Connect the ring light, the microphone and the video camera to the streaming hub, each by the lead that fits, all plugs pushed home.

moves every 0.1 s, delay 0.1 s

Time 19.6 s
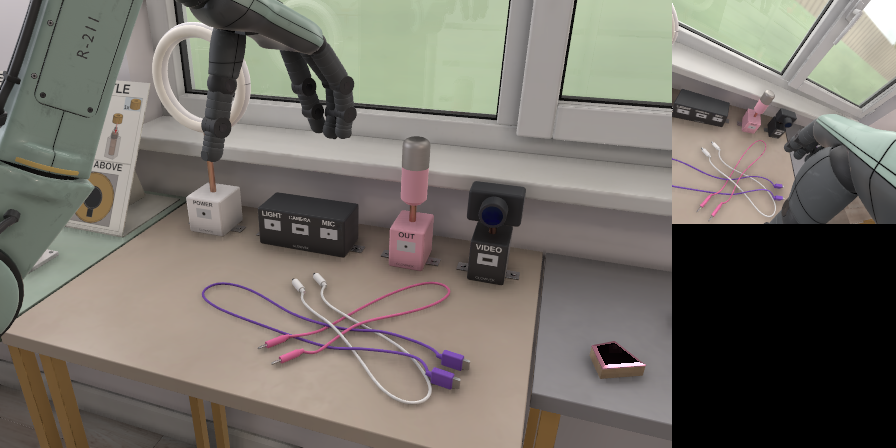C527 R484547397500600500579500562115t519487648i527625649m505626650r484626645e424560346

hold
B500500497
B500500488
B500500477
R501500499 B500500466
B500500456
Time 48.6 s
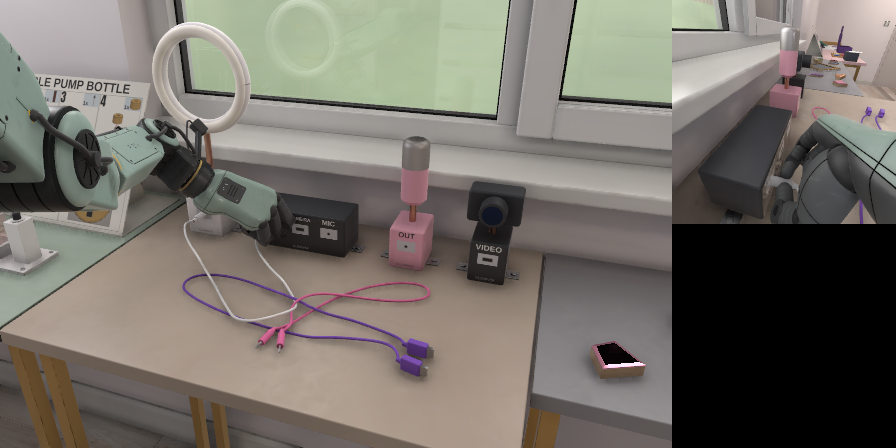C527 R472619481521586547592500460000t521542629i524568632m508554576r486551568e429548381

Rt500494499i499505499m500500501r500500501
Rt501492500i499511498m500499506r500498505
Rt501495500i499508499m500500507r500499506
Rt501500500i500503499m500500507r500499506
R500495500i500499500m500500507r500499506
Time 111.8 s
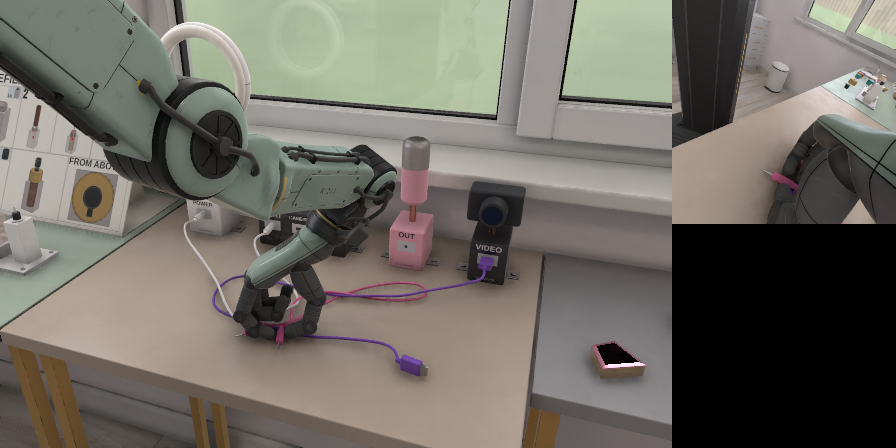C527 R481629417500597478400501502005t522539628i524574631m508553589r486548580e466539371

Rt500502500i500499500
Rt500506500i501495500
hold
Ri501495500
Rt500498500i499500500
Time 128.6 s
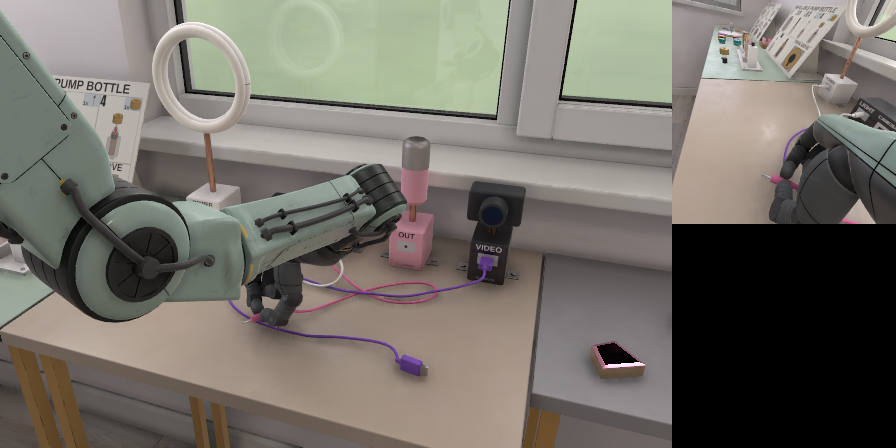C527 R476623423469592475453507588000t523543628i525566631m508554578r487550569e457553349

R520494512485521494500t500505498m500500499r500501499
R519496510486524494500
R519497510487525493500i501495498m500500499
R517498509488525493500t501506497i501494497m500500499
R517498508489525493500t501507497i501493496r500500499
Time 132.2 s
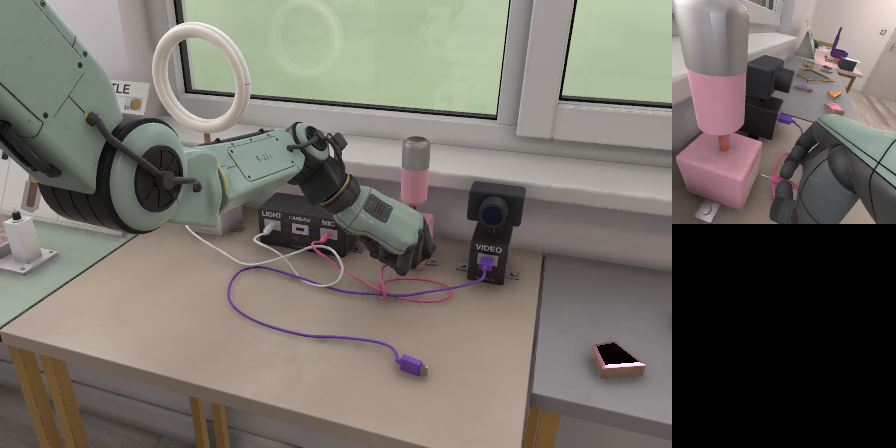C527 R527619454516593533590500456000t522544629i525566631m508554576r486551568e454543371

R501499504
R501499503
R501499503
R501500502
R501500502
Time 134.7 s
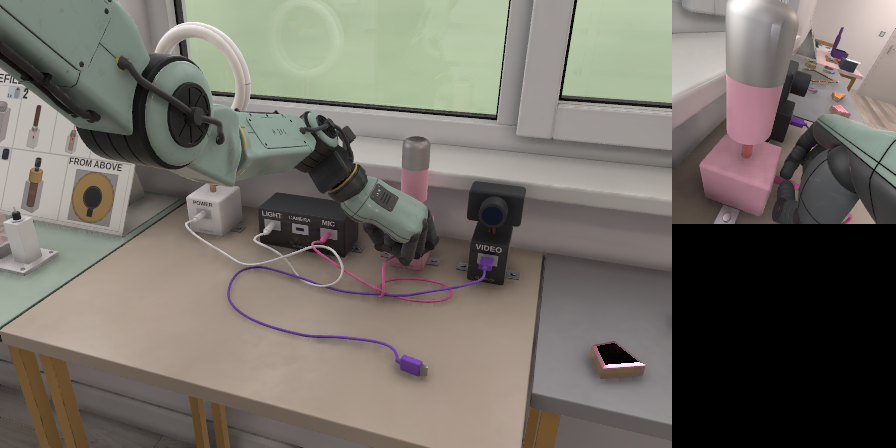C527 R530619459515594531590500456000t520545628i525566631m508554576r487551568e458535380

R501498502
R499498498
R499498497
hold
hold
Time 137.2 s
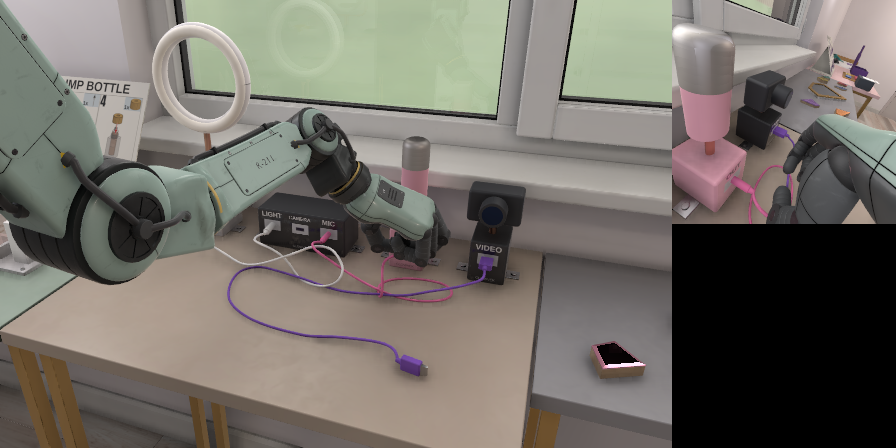C527 R529612442510595528598495483009t522536629i524576631m508552589r487549580e449554351

R499503471486477497500
R499504473486477496500
R498504474486476496500
R498503473486477496500
R498503473486477495500
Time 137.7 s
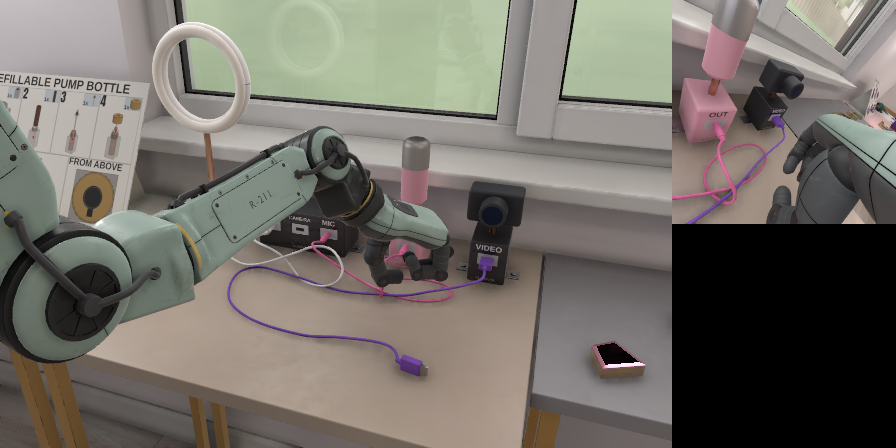C527 R528614426509599506595490530009t522536629i524576631m508552589r487549580e444559338

R497504473486477494500
R497505471486477494500
R497505470487478494500
R497506469487480494500
R497507470488483494500
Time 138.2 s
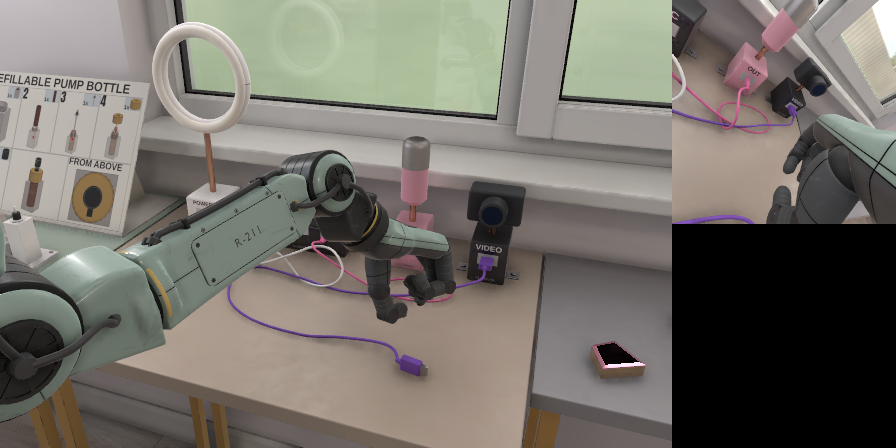C527 R527616409522597486572493569009t522536629i524576631m508552589r487549580e438562327

R498507475491487496500
R499508480493492498500
R499509487496496499500
R499509493
R500505497499500500500
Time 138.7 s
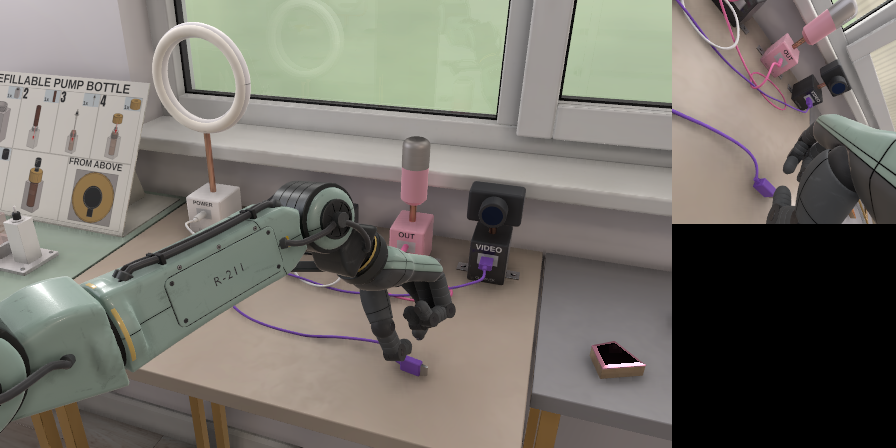C527 R526621397530593479558500581009t522536629i524576631m508552589r487549580e434562322

hold
hold
R500504500500499500500
R499509500500497500500
R499511500
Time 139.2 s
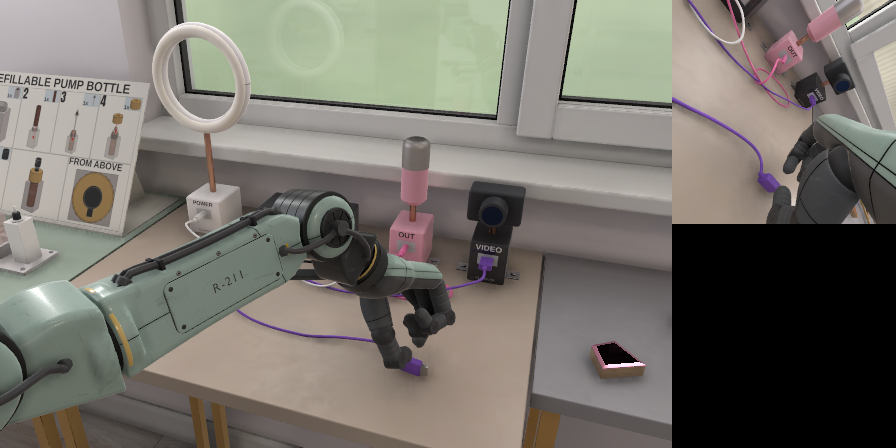C527 R526623397531593478557500582009t522536629i524576631m508552589r487549580e434562322

R500510500
R500508500
R500506500
R500504500
R500503500
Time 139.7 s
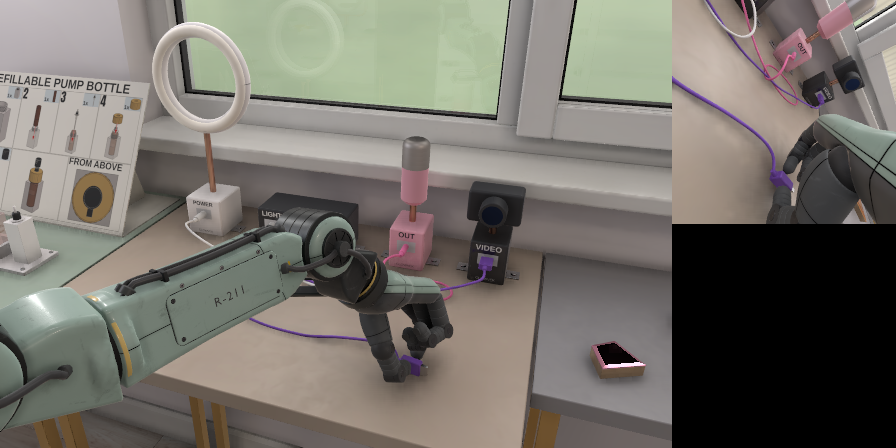C527 R526627397531593479556500583009t522536629i524576631m508552589r487549580e434562322

hold
hold
hold
Rt500503500i500497500
Rt500505500i500495500
Rt500504500
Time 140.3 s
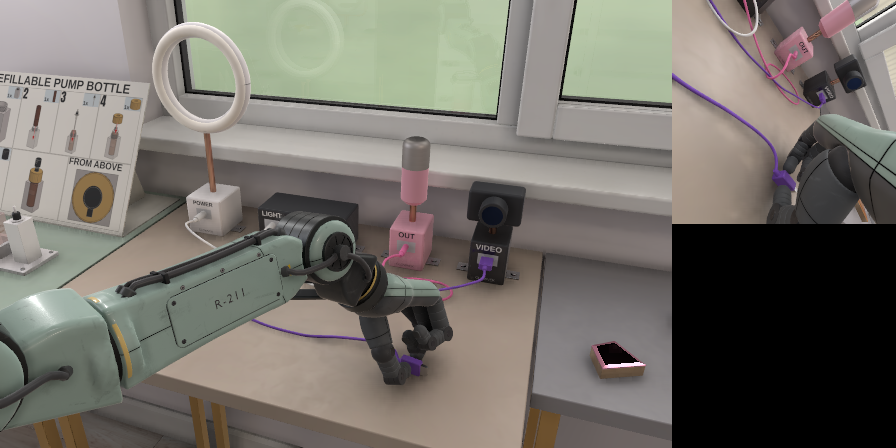C527 R526628397531593479556500583005t522539629i524574631m508552589r487549580e434562322

Ri501495500
Rt500502500i501495500
Rt500502500i501495500
Rt500499499i500499499
R500501500t500501498i500498498m500500499r500500498
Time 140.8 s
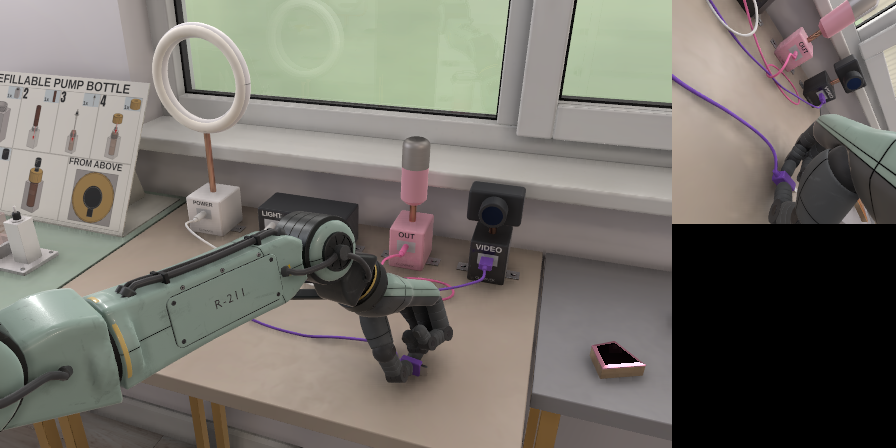C527 R526628397531593479556500583000t522541629i525568631m508552589r487549580e434562322

R500502500t500502498i500497498m500500496r500500496
R500502500t501504499
R500502500m500500496r500500496
R500502500m500500496r500500497
Rm500500496r500500497
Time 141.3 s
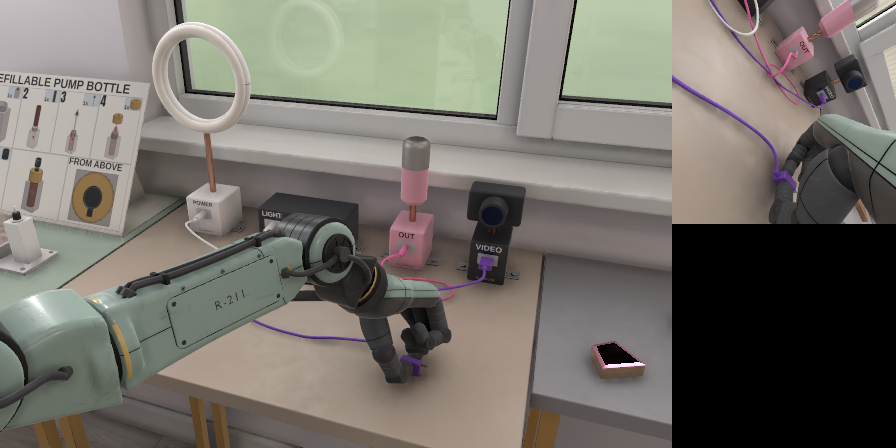C527 R526628397531593479556500583000t522542628i525568630m508552583r487549574e434562322

Rm500500496r500501497
hold
Rm500501497r500501498
hold
Rr500501498
hold
R499499501500499500500i501497499
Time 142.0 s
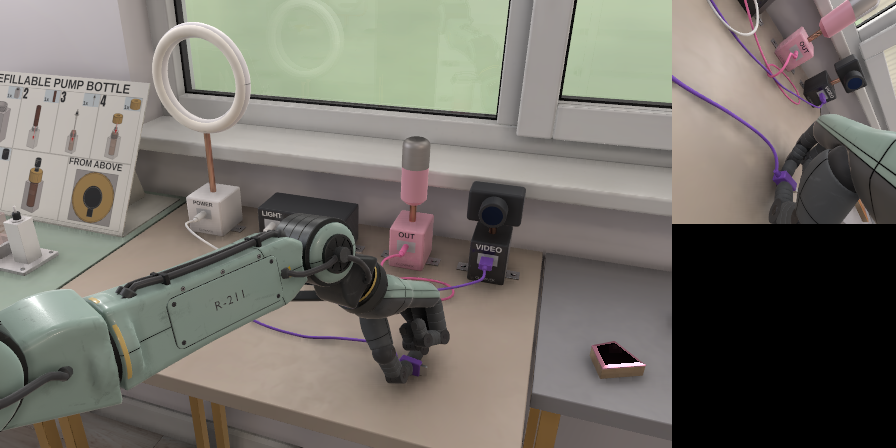C527 R526628397531593479556500583000t522542628i525568630m508553578r487551569e434562322

R498495502m500501499r500501499
R496492505498496500500t501504499i501496498
R494493508494490500500m500500498
R492495511491485501500
R492497513489480502500
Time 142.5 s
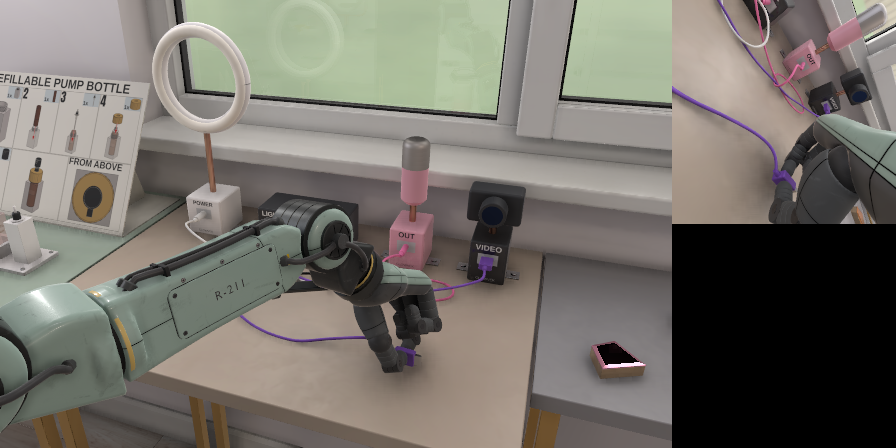C527 R523625400534591477543507590000t522542628i525568630m508554576r487552568e435562324

R491498512488476502500
R491499511488475502500
R491500510489475502500
R492499510490474502500
R493499509492474503500
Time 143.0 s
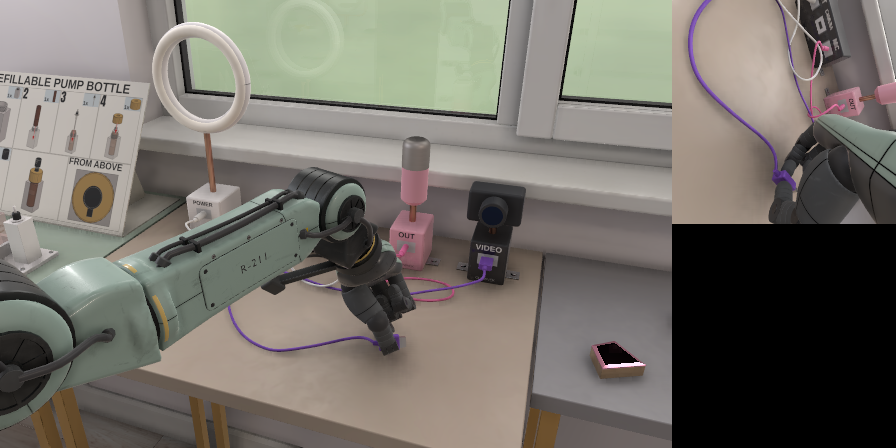C527 R519624406544586476497529596000t522542628i525568630m508554576r487552568e440561330

R494500508493474503500
R493500507493473503500
R493499507495473503500
R494500506496473503500
R495500506497473503500
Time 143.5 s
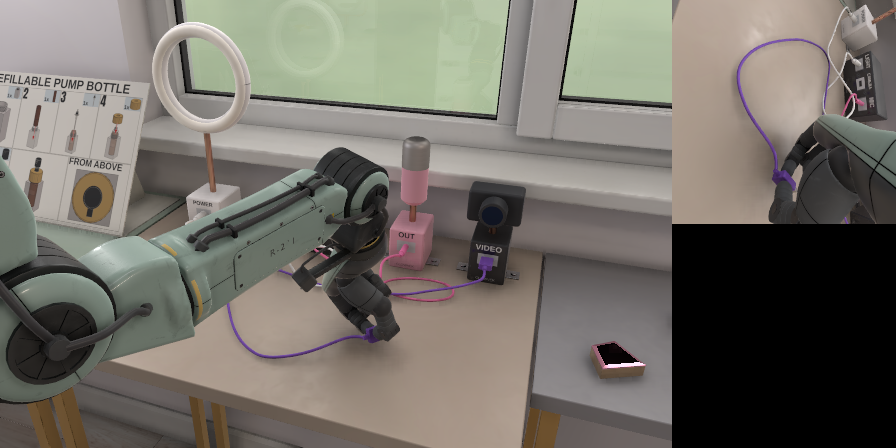C527 R515624411549586491449537577000t522542628i525568630m508554576r487552568e446559335

R495500506499473503500
R495500506500473503500
R495500506501473504500
R495500507502472504500
R495501507503473505500
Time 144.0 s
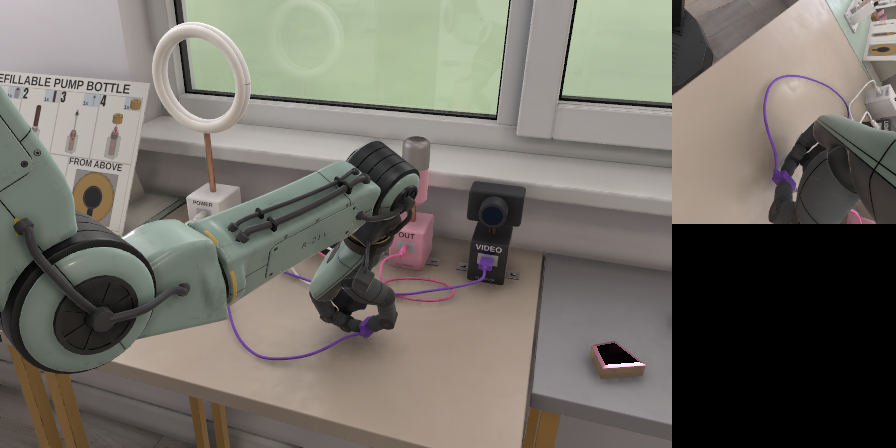C527 R512624416543589517415533541000t522542628i525568630m508554576r487552568e453557340

R496501507505474506500
R496502508504476508500
R497502508502479511500
R498501508501483513500
R498501507499487512500
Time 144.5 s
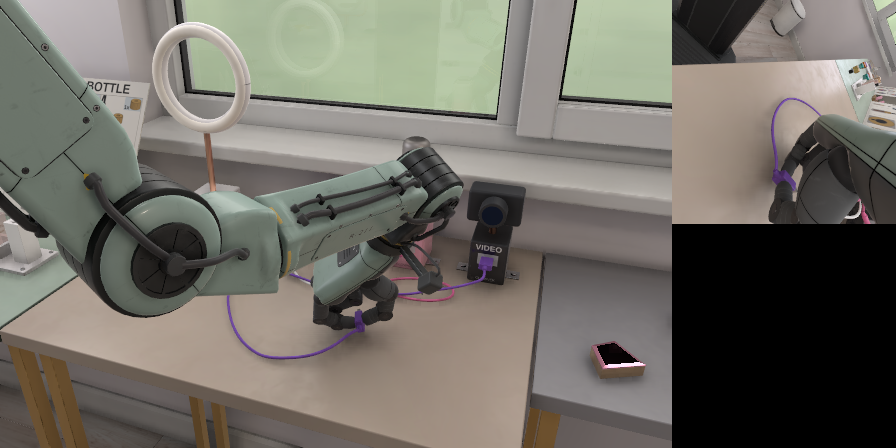C527 R509625421515592536401515502000t523542628i525568630m508554576r487552568e467549350

R498502505498490511500
R498502505498493509500
R498503504499496506500
R498505503
R499506501
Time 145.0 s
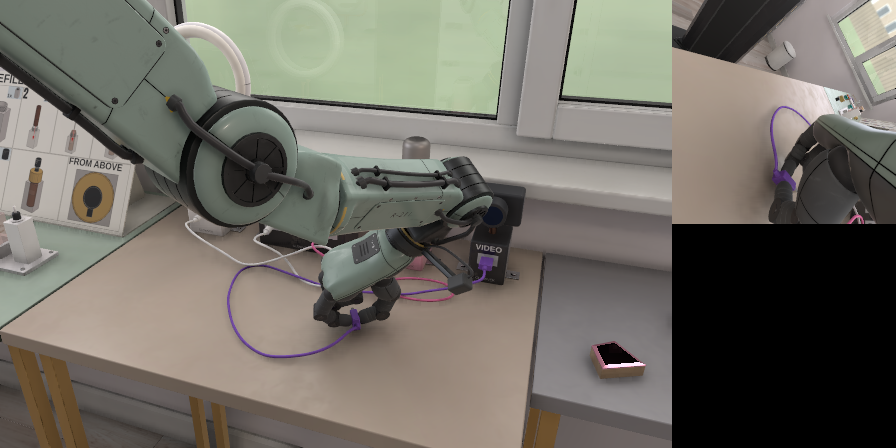C527 R507627424498594535400501490000t523542628i525568630m508554576r487552568e478538360

R500504500
R500502500
hold
hold
R500500500
hold
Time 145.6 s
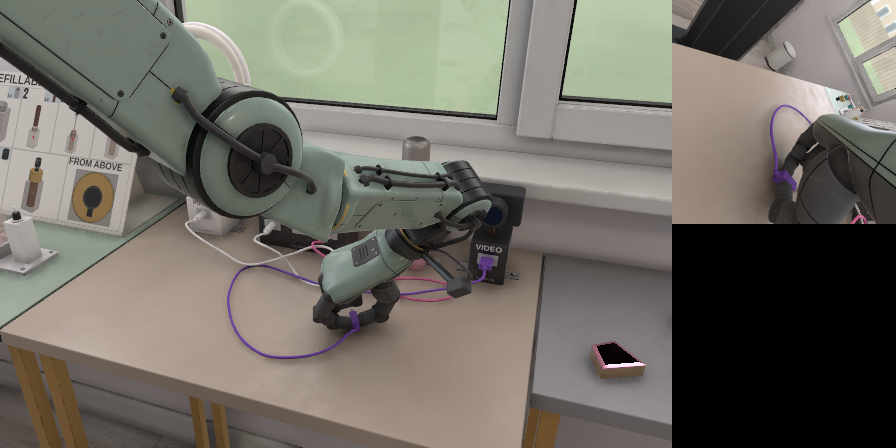C527 R507628424498594535400502490000t523542628i525568630m508554576r487552568e479538360

hold
hold
R500500500
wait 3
Rt500503500i500496499r500500499
Rt500501500i500499500
Rt500500499i500501500r500500501
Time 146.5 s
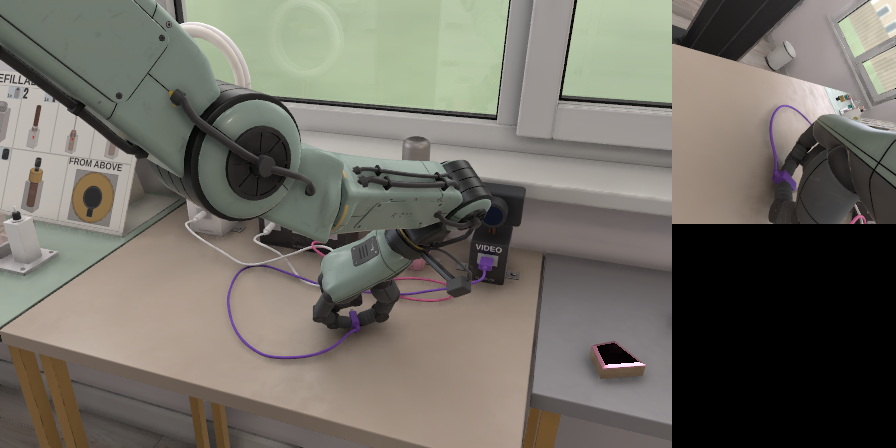C527 R507628424498594535400502490000t522542628i525568631m508554576r487552567e478538360

Rt500499499r500500501
hold
Rt500499500i500501500
Rt500497500i500503499
Rt500493501i499509499m500499503r500499503
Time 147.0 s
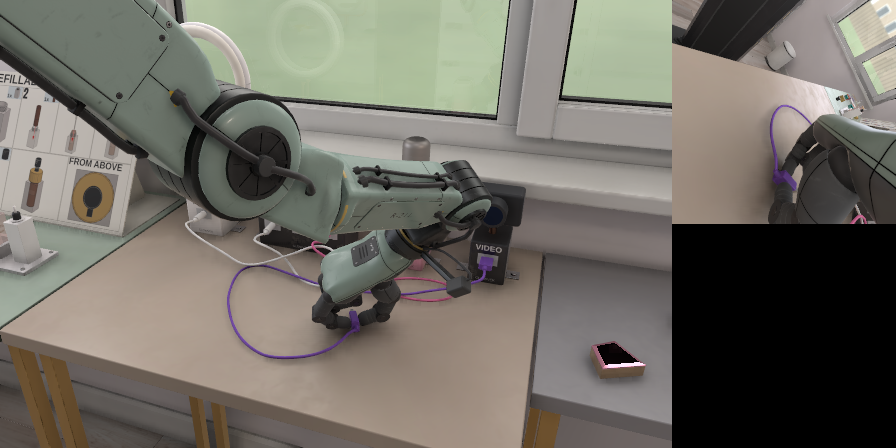C527 R507628424498594535400502490003t522540628i525570630m508554576r486552568e478538360

Rt500490502i498511500m500499507r500498506
Rt500490502i498511501m500500507r500497508
Rt500490501i499510500m500500507r500499506
Rt499489504i499510502m500500507r500499504
Rt498489509i498509507r500500503
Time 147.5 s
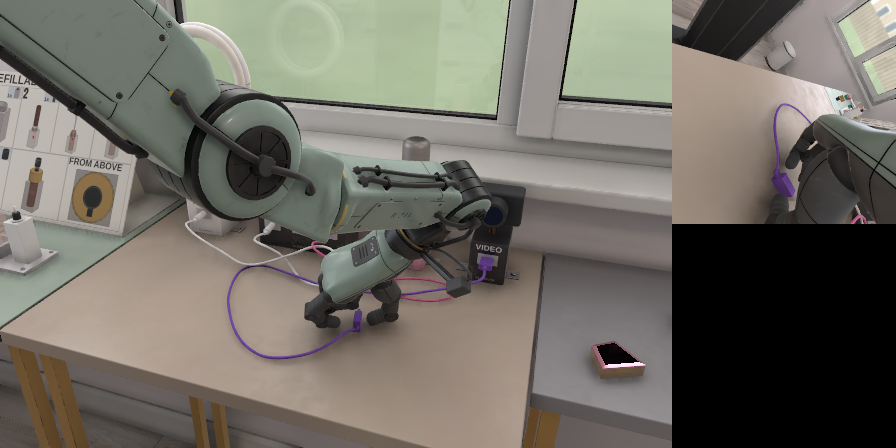C527 R507628424498594535400502490027t522524631i522588631m508552586r487549578e478538360

Rt496490514i497509512m500500503
Rt498489515i497513517
Rt497488511i499511514
Rt502491505i500510509
Rt503499501i501511504
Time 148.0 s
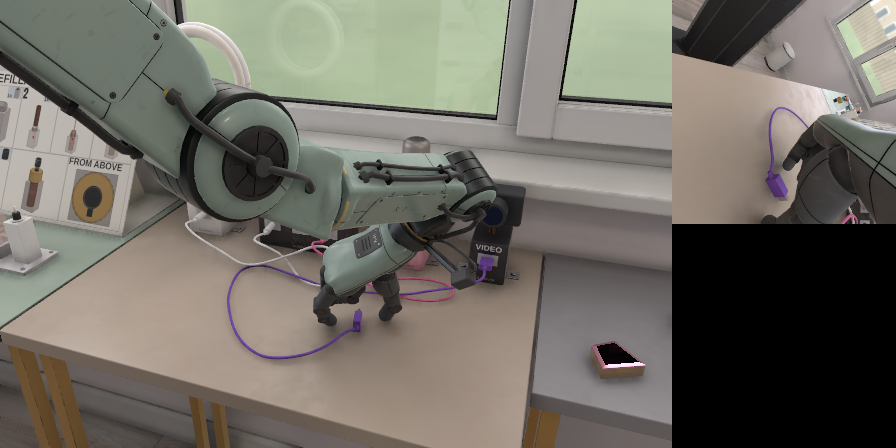C527 R508624423497593535401500490044t518509649i519592650m508552589r487549580e479537360

Rt502502500i502512502
Rt501501500i502513501
Ri501507500
R495517502t500502500i501503499m500500497r500500497
R496516502t500501500i501504499m500500496
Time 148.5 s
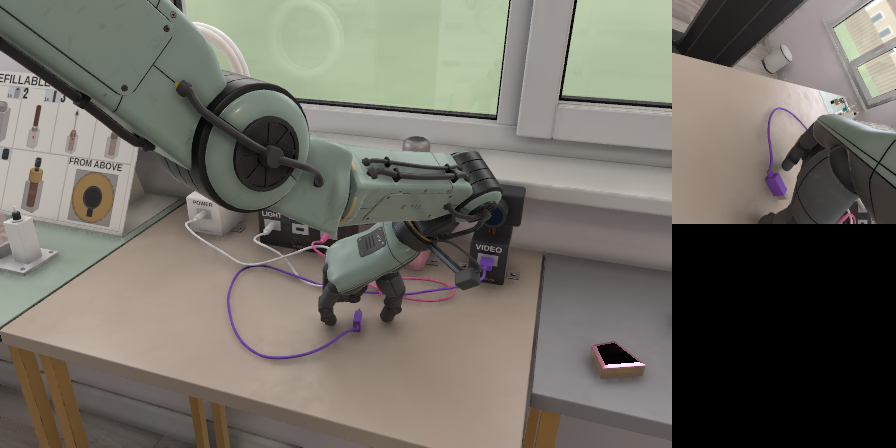C527 R508624423496593535401499490044t520510649i519593651m508552588r487549579e480537361

R496510502t499500500i501505499m500500496r500500496
R496502502i501506500
R497497502497503496500t500499500r500500499
R498493501495508494500t501501500i500508501m500500505r500500505
R498490500492514492500i500504500
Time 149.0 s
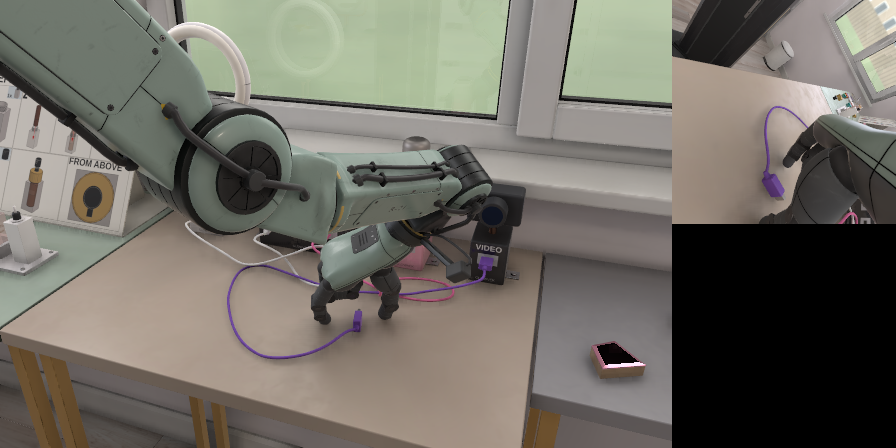C527 R507623424503595531400504495048t519510649i520600650m508552586r487549577e474542358

R498491500490519490500t500501500r500500503
R499492502489523490500
R499493503489525492500
R499494503490526493500
R499495502490526494500
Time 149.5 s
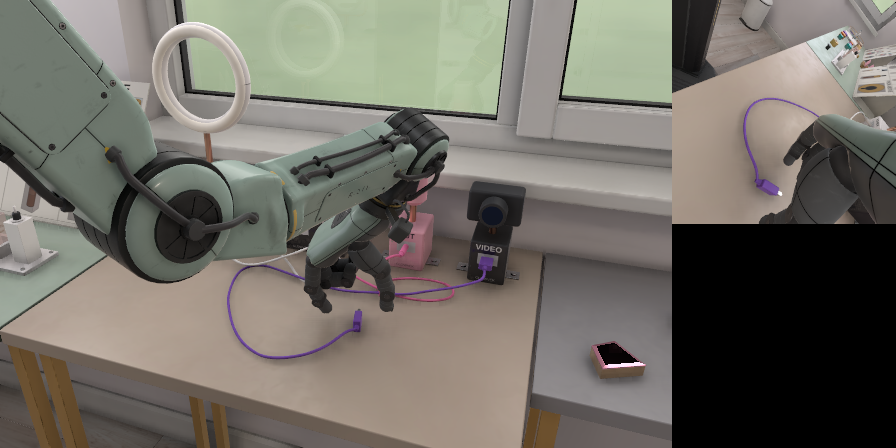C527 R507618424526596504409523535048t519510649i520602650m508552590r487549580e463549353

R500494502491527495500
R501495502492528496500
R501496502493528496500
R501496501494528496500
R501495501495528497500
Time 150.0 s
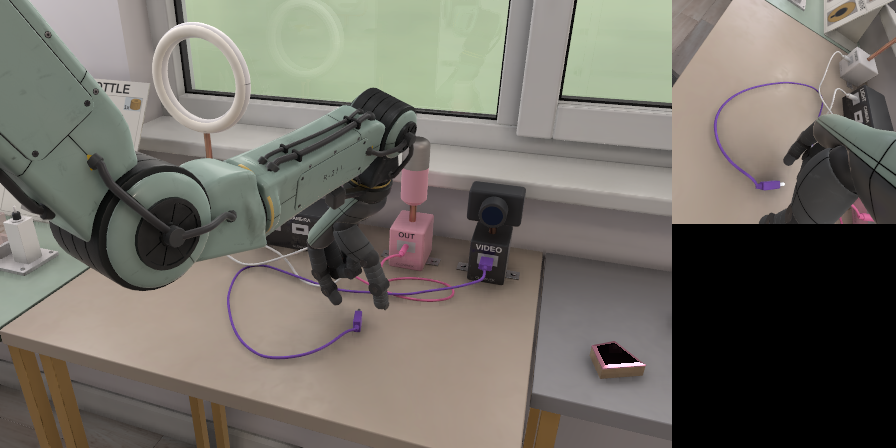C527 R508615423528592474441538571048t519510649i520602650m508552590r487549580e459550354

R502495501497528497500
R503495501498528496500
R502496500499529496500
R502496500500529496500
R502496499501528496500
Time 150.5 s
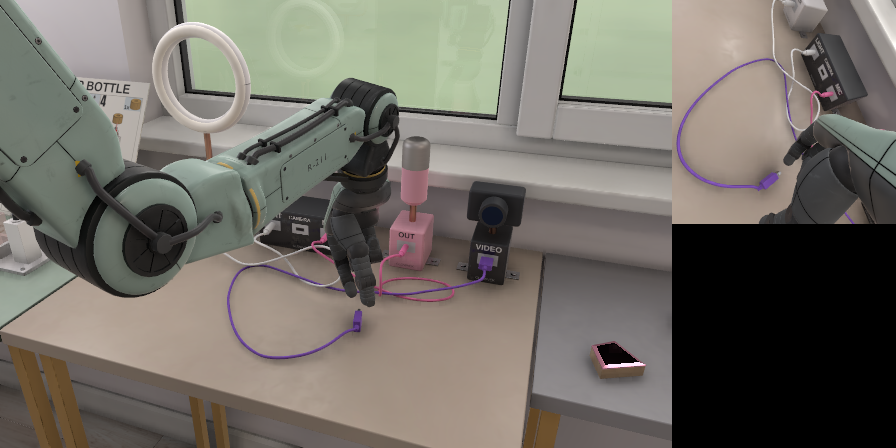C527 R509613423514590458490544589048t519510649i520602650m508552590r487549580e456552353

R503495499503528495500
R503495498504528495500
R502496498505528496500
R503496498506528496500
R503496497506528495500
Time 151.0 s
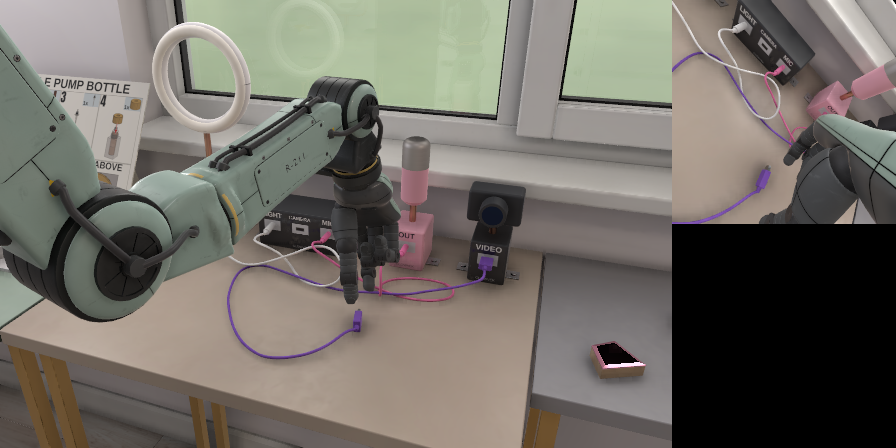C527 R509610422498592462542535584048t519510649i520602650m508552590r487549580e451555348

R503495497507527495500
R502496496508527496500
R503497495509527496500
R504498494510527496500
R504498494510527496500
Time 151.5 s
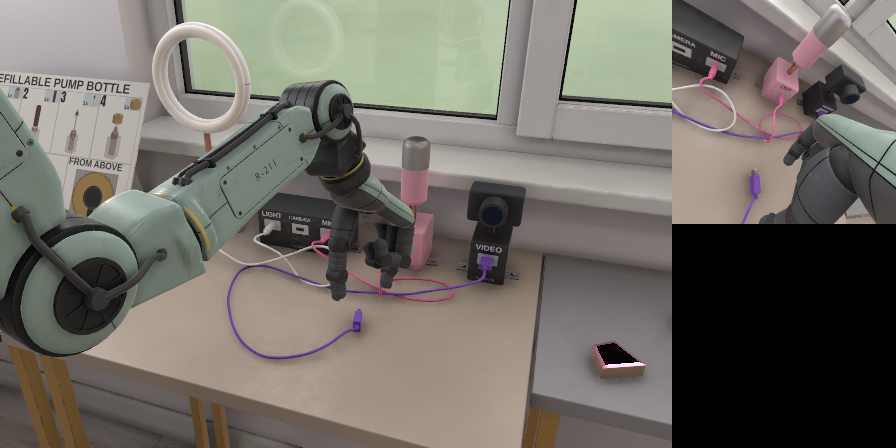C527 R511608421490598481582519554048t519510649i520602650m508552590r487549580e446558342

R503501495510526496500
R502503495511526496500
R502505494512526496500
R502506494512526496500
R502507495512525496500
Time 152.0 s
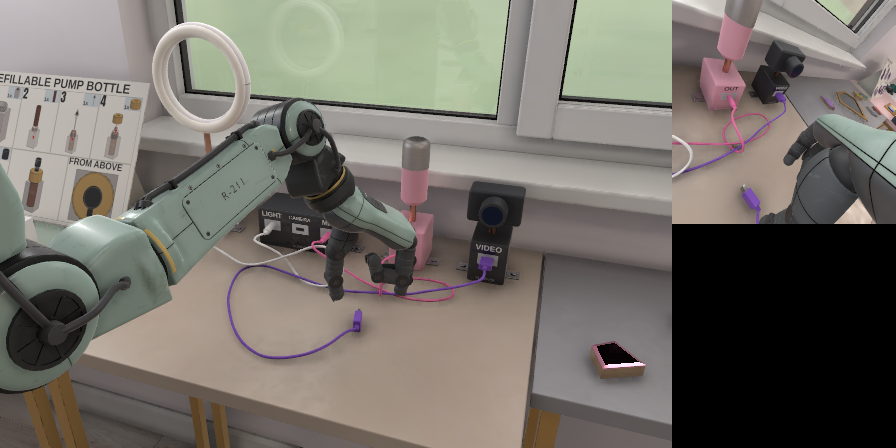C527 R513610419494600507599505510048t519510649i520602650m508552590r487549580e440560335

R502508495512524496500
R501507496510519496500
R500506497508514497500
R500507498505509498500
R501508499502504499500
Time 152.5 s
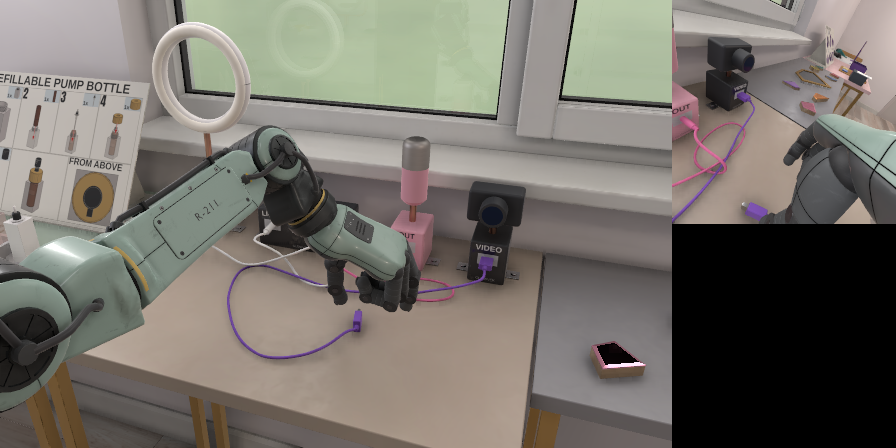C527 R514614417505597525597500477048t519510649i520602650m508552590r487549580e437561332

R501506500
R500502500500501500500
hold
hold
R503500501500498500500
